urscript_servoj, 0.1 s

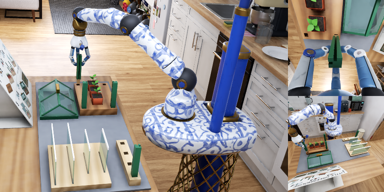R joints 31 50 -29 58 23 78 -29, 480 -412 1035, -1 3 -100, 89 -46 -2, 11, tips 0 -20 146, 15 9 146, -2 1 144. Torso joints 576. Base. Camera 708 1489 1873, -27 -85 -46, -96 24 12
servoj([0.5404, 0.8744, -0.5091, 1.0148, 0.4048, 1.3655, -0.5076])
rq_move(235)
set_thumb([0.000, -0.020, 0.146])
set_index([0.015, 0.009, 0.146])
set_middle([-0.002, 0.001, 0.144])
set_torso([0.576])
set_base([0.000, 0.000, 0.0000])

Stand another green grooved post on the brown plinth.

servoj([0.5577, 0.8975, -0.5050, 0.9737, 0.4185, 1.3980, -0.4832])
rq_move(255)
set_thumb([0.000, -0.010, 0.142])
set_index([0.008, -0.002, 0.141])
set_middle([0.000, 0.000, 0.143])
set_base([0.000, 0.000, 0.0001])
